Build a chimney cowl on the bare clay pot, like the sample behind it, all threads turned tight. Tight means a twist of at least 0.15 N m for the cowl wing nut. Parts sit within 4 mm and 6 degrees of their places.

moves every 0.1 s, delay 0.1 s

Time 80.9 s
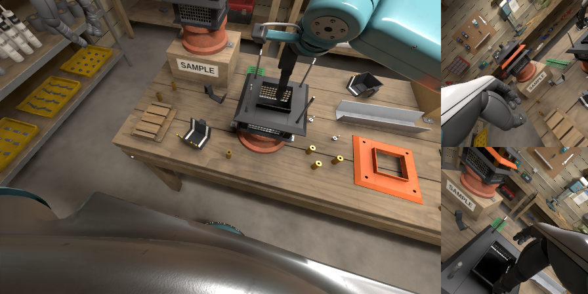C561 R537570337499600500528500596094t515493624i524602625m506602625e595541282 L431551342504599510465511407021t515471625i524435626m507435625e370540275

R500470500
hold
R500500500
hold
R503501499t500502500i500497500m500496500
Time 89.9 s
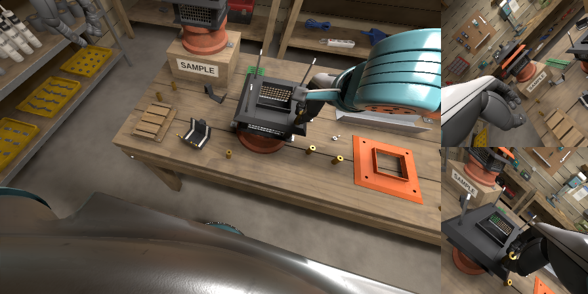C561 R548581316495600502527500596010t515532624i524557626m506557625e613537267 L431551342504599510465511407021t515471625i524435626m507435625e370539275

R500496500t500498500i500502500m500502500
R500487500t501498500i500502500m500503500
R500477500t500497500i500503500m500503500
R500463500t500493500i500510500m500509500
R503456499t500490500i500514500m500513500
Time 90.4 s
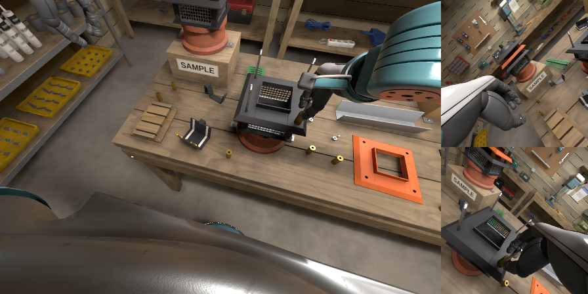C561 R548574316495600502527500596016t515529625i524560626m506560626e613534268 L431551342504599510465511407021t515471625i524435626m507435625e370540275

R517467493t500493500e513483483
R534487486e526495466
R545504482499499500500e532506454
R548514481i499500499
R548517481499499499500
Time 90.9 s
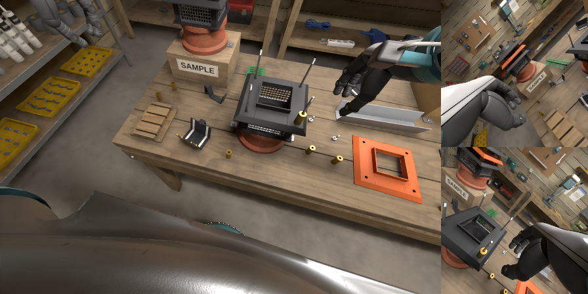C561 R563565311495600501526500597037t515521625i524573626m506573626e621529256 L431551342504599510465511407021t515471625i524435626m507435625e370540275

R548517481
R548518481499499500500
R547519480499499500500
R547519480499499499500
R547519480
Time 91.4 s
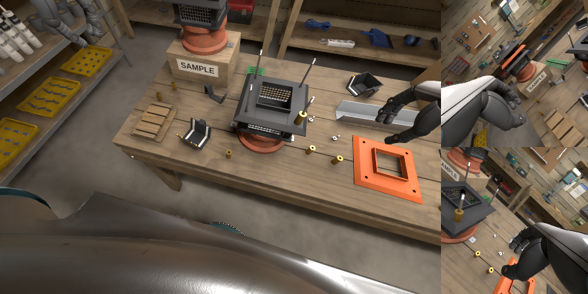C561 R588575301496600500524501597037t514520625i523573625m506573626e632536225 L431551342504599510465511407021t515471625i524435626m507435625e370540275

R547519480
R546520480499499499500
R546520480
R546520480
R547520480500499499500e491499470
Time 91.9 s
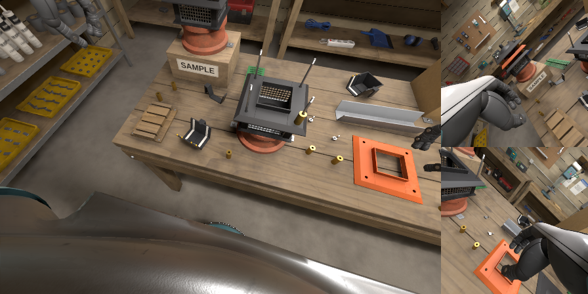C561 R613585290497600499523502597037t514520625i523573625m506573626e630536199 L431551342504599510465511407021t515471625i524435626m507435625e370540275

R547520480499499499500
R547520481499499499500
R546521480
R546521480499499499500
R546520480
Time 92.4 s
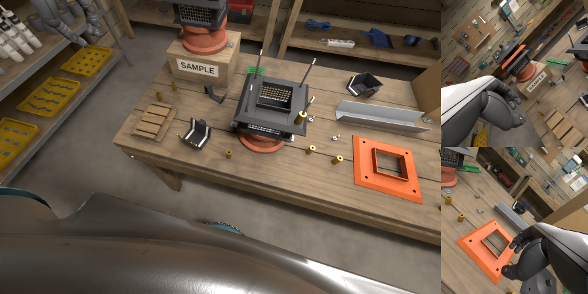C561 R638596280498600498521503598037t514520625i523573625m506573626e626535187 L431551342504599510465511407021t515471625i524435626m507435625e370540275

R546520480499498499500
R544520481
R532520486
R518518492
R507511496
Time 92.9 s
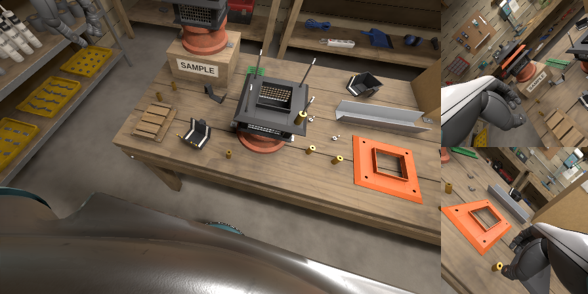C561 R659606271499600497520503598037t514520625i523573625m506573626e626535187 L431551342504599510465511407021t515471625i524435626m507435625e370540275

hold
hold
hold
R501515501t501506500i500496500m500494499
R502530502
R502533502m500494500
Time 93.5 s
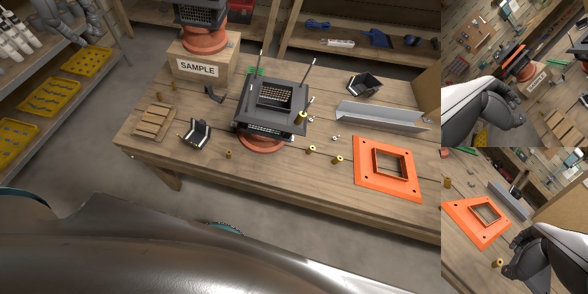C561 R660610270499600497520503598036t515521625i523572625m506572626e627535189 L431551342504599510465511407021t515471625i524435626m507435625e370540275

R501526501t500505500i500496500m500495500
R500518499t500504500i500496500m500495500
R500512499t500505500m500495500
R500506500t500505500i500496500m500495500
Rt500504500i500496500m501495500
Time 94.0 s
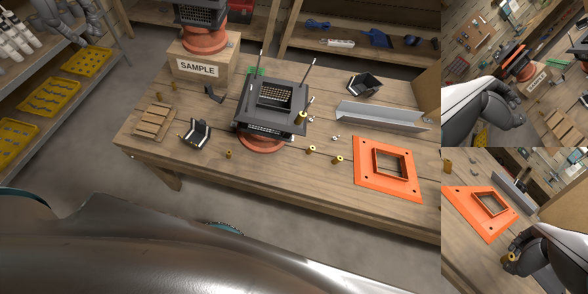C561 R660623270499600497520504598020t515529625i523566625m506563625e629538194 L431551342504599510465511407021t515471625i524435626m507435625e370540275

Rt500505500i500496500m501495500
Rt500505500i500496500m500495500
Rt499500500i500496501m500499500
Rt500503499i500499500m500498499
R500497500t500507498i500498499m500497498
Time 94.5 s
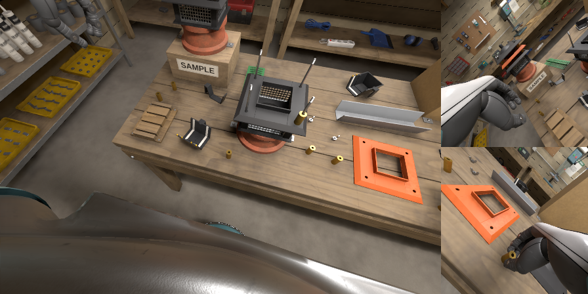C561 R660623270499600497520503598011t516533625i524561626m507558626e629538194 L431551342504599510465511407021t515471625i524435626m507435625e370540275

R497482502t501512496i500498498m499495497
R493467507t501509497m499496498e496496487
R482464516i499496499m500496499e497498491
R471470526t500508498i499495499m500495499
R465474530t500509498m500494498
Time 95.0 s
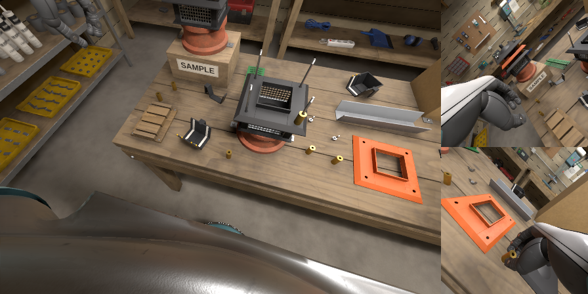C561 R656613274499600497519503598009t516535624i524562625m506557625e628537191 L431551342504599510465511407021t515471625i524435626m507435625e370540276

R464476531t500510497i499494498
R463476531
R462476531500501500500
R462476530
R462476529
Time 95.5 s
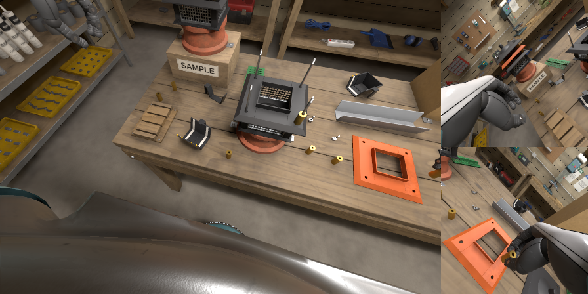C561 R637600290500600496520504598008t516535624i524561625m506557626e630537197 L431551342504599510465511407021t515471625i524435626m507435625e370540275

R462476529
R462476529500501501500
R462476529
R461476529
R461475528500501500500e500496542
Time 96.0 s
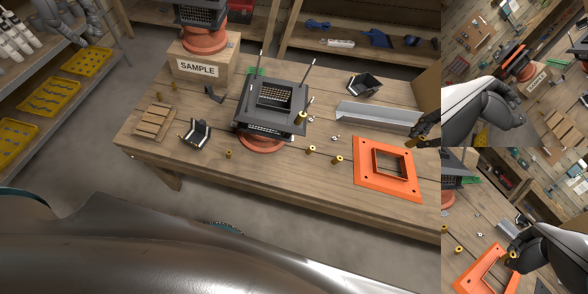C561 R617587305499600496521504598008t516535624i524561625m506557626e632538213 L431551342504599510465511407021t515471625i524435626m507435625e370540275

R462475528e497493544
R462474528e494491545
R462474528500501500500
R463474528
R463475528501501500500
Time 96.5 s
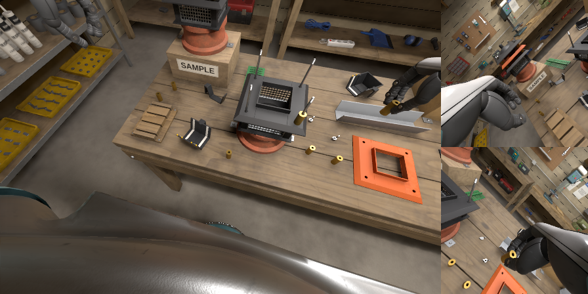C561 R597574320499600496523504597008t516535624i524561625m506557626e630535236 L431551342503599510465511407021t515471625i524435626m507435625e370540275

R462475528
R461476529500501500500e476484545
R460479529500501500500e473482542
R459481529
R459483529501501500500
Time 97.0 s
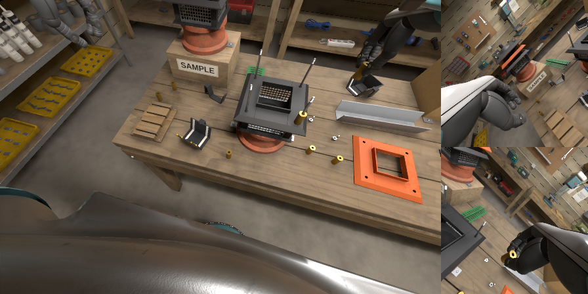C561 R576561335499600496525504597008t516535624i524561625m506557626e619527259 L431551342503599510465510407021t515471625i524435626m507435625e370539275

R460487528501502500500
R467495523
R477503516500501500500
R489505508
hold
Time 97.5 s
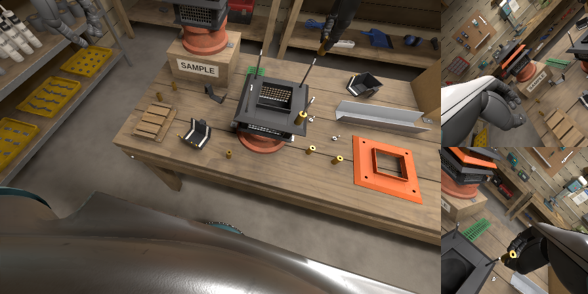C561 R558557348499600496527504596008t516535624i524561625m506557626e603524275 L431551342503599510465511407021t515471625i524435626m507435625e370540275

R500500500
Rt499507498i499496499m500496498
R500500499501500500500
R500502498503500498500
R501505497504500496500
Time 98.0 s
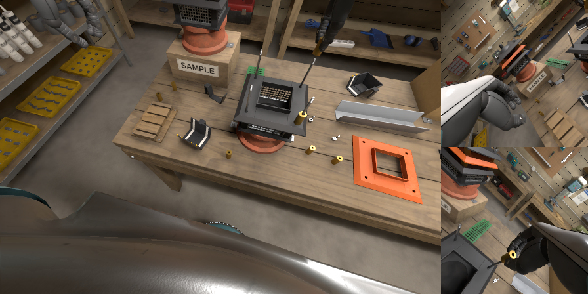C561 R557557348499600498527503596009t516535624i524561625m506557626e603524276 L431551342504599510465511407021t515471625i524435626m507435625e370540275

R500506497503500497500
R500505499
R500506500
R500509500
R500517500e503506499
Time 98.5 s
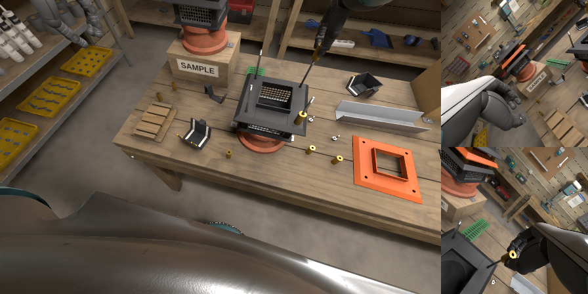C561 R557561348503600501527498596009t515535624i524561625m506557626e604525275 L431551342504599510465511407021t515471625i524435626m507435625e370540275

R500525500e503508499
R500530500
R500530500
R500530499
R500527500
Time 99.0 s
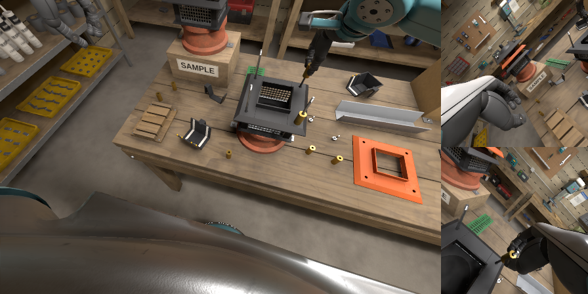C561 R557574348503600501527498596009t515535624i524561625m506557626e605531275 L431551342504599510465511407021t515471625i524435626m507435625e370540275

R500520500
R500512500
R500505500
hold
hold
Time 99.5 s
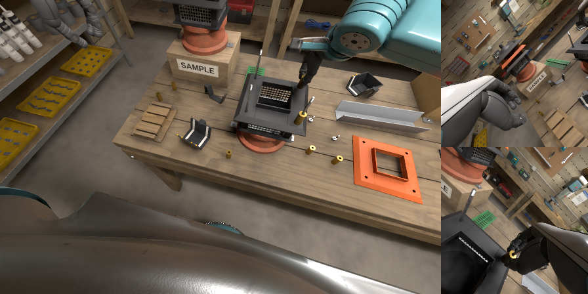C561 R557582348503600501527498596009t515535624i524561625m506557626e605536275 L431551342504599510465511407021t515471625i524435626m507435625e370540275

Rt500506499m500497499
R500498500t500502500i500499500m500499500
R500497500t500499500i500501500m500501500
R500495500i500501500m500501500
R500486500t500498500i500502500m500502500
R500474500t500498500i500502500m500502500
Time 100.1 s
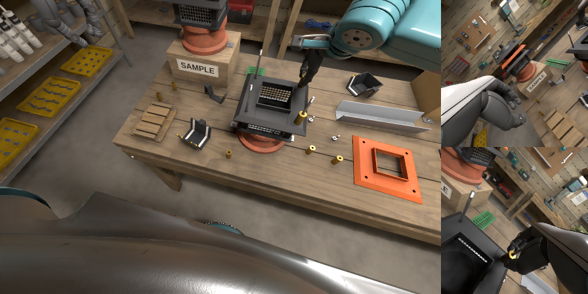C561 R557580348503600501527498596012t515533625i524562626m507559626e605535275 L431551342504599510465511407021t515471625i524435626m507435625e370540275

R500460500t500494500i500506500m500507500e498478500
R503455498t500489500i500511500m500512500e499474498
R517469491500499500500t500490500m500512500
R533492483i500505499m500508499
R540514476499499501500
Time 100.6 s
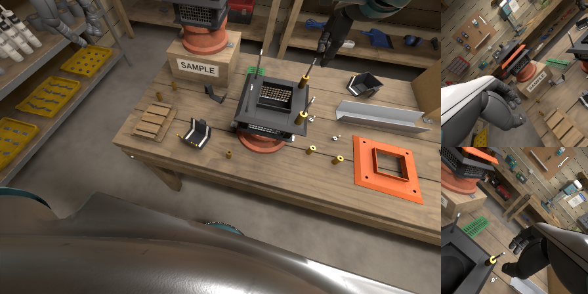C561 R562563345503600501526498596034t515523625i524573626m507571626e607526273 L431551342504599510465511407021t515471625i524435626m507435625e370540275

R537526472
R531533470499498500500i500500501
R526537468498498500500e525516463
R524540467498498501500e521515462
R523540468e519515461
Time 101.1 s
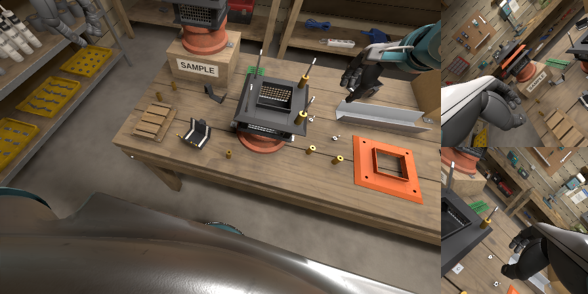C561 R579578330502600500524500597037t515521625i524573626m507573625e622534255 L431551342504599510465511407021t515471625i524435626m507435625e370540275

R522540468499498501500
R521540467498498501500
R520539466498498501500
R517538467498498501500
R512533475
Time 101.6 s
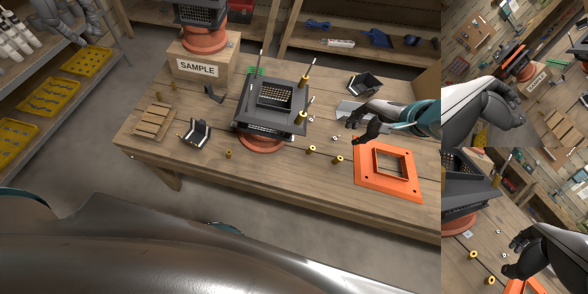C561 R590599312500600497520503598037t515521625i524573626m507573625e630542234 L431550342504599510465511407021t515471625i524435626m507435625e370540275

R507525486
R503514494
hold
hold
hold
R500515501t500506499i500493499m500495500
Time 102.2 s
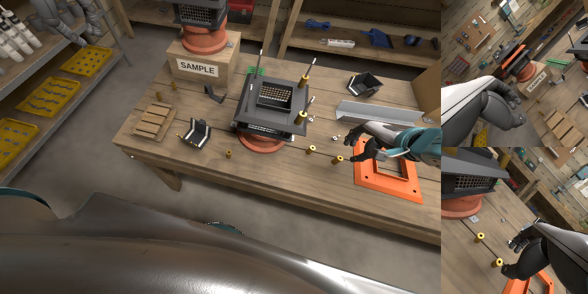C561 R593608306500600497520503598037t515521625i524573626m507573625e632544226 L431550342504599510465511407021t515471625i524435626m507435625e370539275

R501530502
R501533501t500506500i500494500m500495500
R501526500i500495500m500495500e498506505
R500517500t500503500i500496500m500495500
R500511500t500504500i500494500m500495500
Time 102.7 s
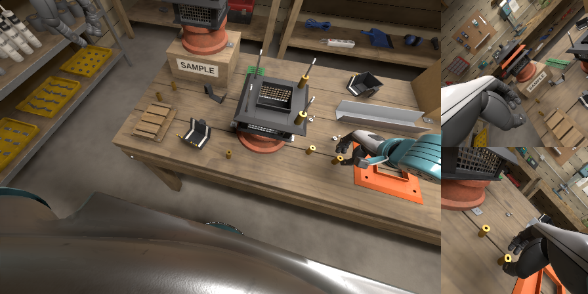C561 R593620307500600496520504598024t515527624i524566626m507567625e631549228 L431551342504599510465511407021t515471625i524435626m507435625e370539275

R500507500t500505500i500495500m500495500
Ri500495500m500495500
Rt500505500i499494500m500495500
Rt500501500i499495500m500495500
Ri499500500m500497500
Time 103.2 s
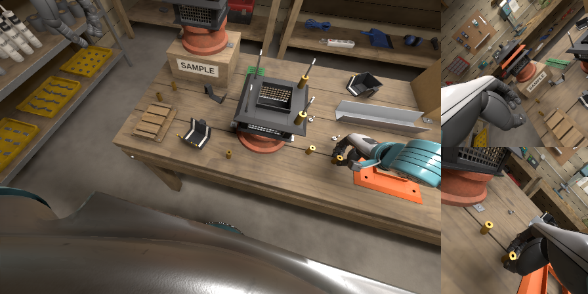C561 R593624307500600497520503598012t515532625i524559626m507560625e630550229 L431551342504599510465511407021t515471625i524435626m507435625e370540275

Rt500506498i499498499m500499499
Rt501511497i499497498m500498498
Rt501510497
Rt501508498
Ri500495499
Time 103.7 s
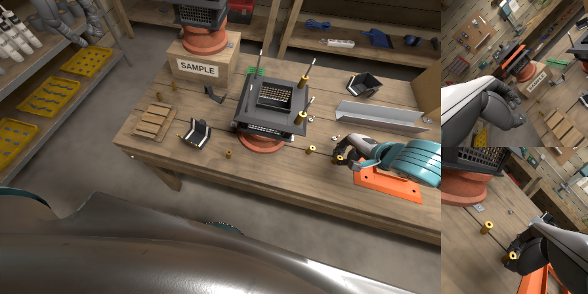C561 R593624307500600497520503598010t515533624i524558625m507559625e630550229 L431551342504599510465511407021t515471625i524435626m507435625e370540275

hold
hold
R498482501
R495464503500499500500
R487456509500498500500
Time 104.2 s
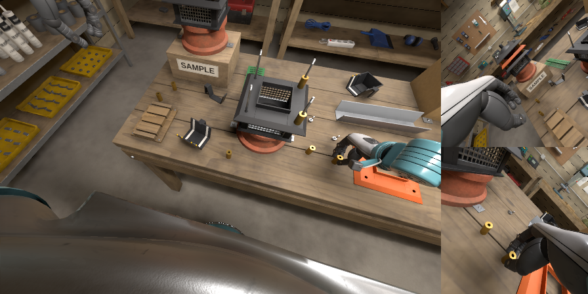C561 R593621307499600496520504598009t515534624i525558626m507559625e631549229 L431551342504599510465511407021t515471625i524435626m507435625e370540275

R479457516500497500500
R473458520500497500500t502508498i498495498m499496499
R471459520500497500500t502509497m499496498e493487532
R471460519500497500500t502510497i498494497e491484533
R471461519500498500500i499494498
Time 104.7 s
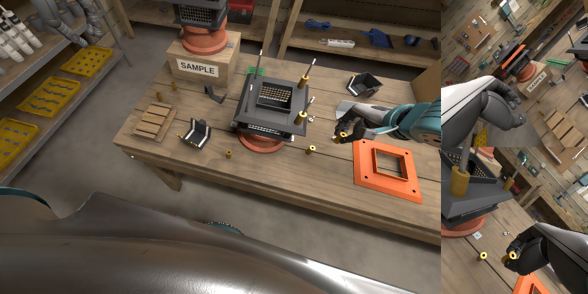C561 R582599315500600497515503599009t515534624i524558626m506558625e629543239 L431551342504599510465511407021t515471625i524435626m507435625e370540275

R470461518500498500500
R469461518500497500500m500497499
R468461517500497500500
R466462515500497500500
R464464513500497500500e478478530
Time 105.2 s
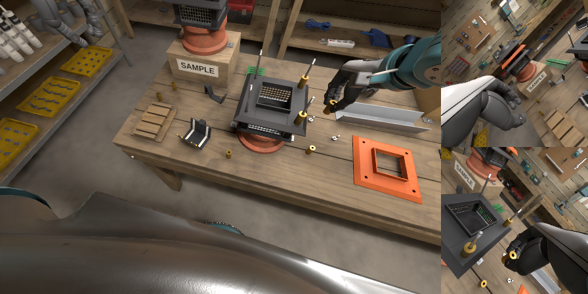C561 R566578324500600497510503599009t515534624i525558626m506558625e621535256 L431551342503599510465511407021t515471625i524435626m507435625e370540275

R462466511e475476529
R458470506500498500500
R454474501500497501500
R452479498500497501500
R451484496501498500500
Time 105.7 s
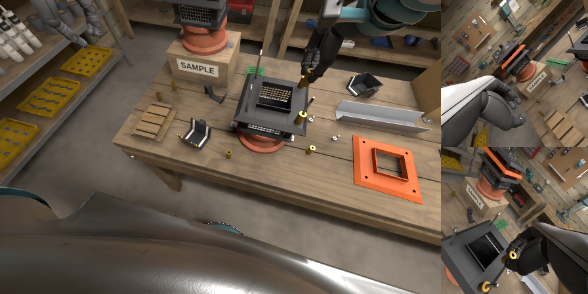C561 R544561328500600496506504600009t515534624i525558626m506558625e608524272 L431551342503599510465511407021t515471625i524435626m507435625e370540275

R449488494501498500500e464485522
R450492494500498500500e462486520
R461499496500498500500i498493498
R474506497
R487506499500499501500
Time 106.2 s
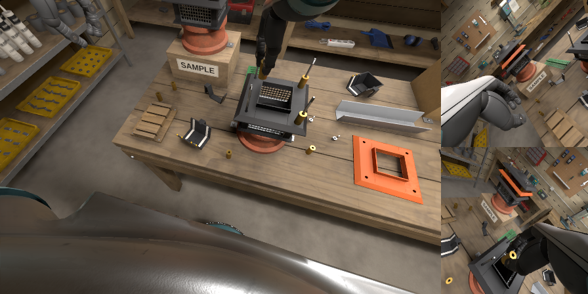C561 R520555326500600496502503600009t515534624i524558626m506558625e589517283 L431551342504599510465511407021t515471625i524435626m507435625e370539275

hold
R500500500
hold
hold
hold
R501502499504500502500
